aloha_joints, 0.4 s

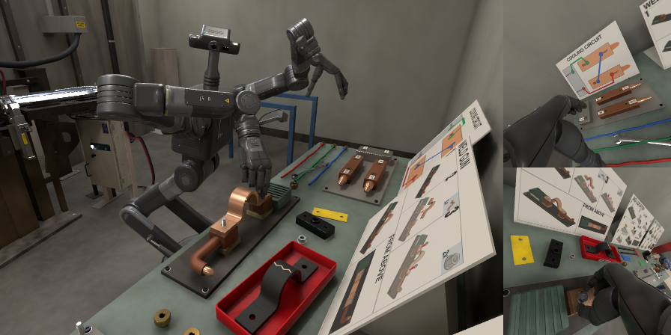R joints 20 115 -2 129 78 -85 97, 377 -447 79, 0 1 -100, 53 -85 -1, 13, tips 15 27 125, 15 67 126, 6 43 73, -10 40 66, -21 40 58. L joints 119 3 -60 79 66 -114 66, 502 -46 267, 0 0 -100, -100 0 0, 96, tips 15 12 123, 21 -106 124, 4 -106 125, -13 -107 122, -28 -104 102. Torso joints 182. Base. Camera 538 -1095 437, -25 88 -40, 96 28 1
[2.080, 0.048, -1.041, 1.379, 1.144, -1.988, 1.159, 1.00, 0.015, 0.012, 0.123, 0.021, -0.106, 0.124, 0.004, -0.106, 0.125, -0.013, -0.107, 0.122, -0.028, -0.104, 0.102, 0.352, 2.003, -0.035, 2.259, 1.360, -1.487, 1.699, 0.14, 0.015, 0.027, 0.125, 0.015, 0.067, 0.126, 0.006, 0.043, 0.073, -0.010, 0.040, 0.066, -0.021, 0.040, 0.058, 0.182, 0.000, 0.000, 0.000]

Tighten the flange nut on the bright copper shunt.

[2.080, 0.048, -1.042, 1.379, 1.143, -1.988, 1.158, 1.00, 0.015, 0.012, 0.123, 0.021, -0.106, 0.124, 0.004, -0.106, 0.125, -0.013, -0.107, 0.122, -0.028, -0.104, 0.102, 0.850, 2.043, -0.559, 2.218, 1.548, -0.982, 0.736, 0.14, 0.015, 0.027, 0.125, 0.015, 0.067, 0.126, 0.006, 0.044, 0.074, -0.010, 0.040, 0.066, -0.021, 0.039, 0.060, 0.182, 0.000, 0.000, 0.000]
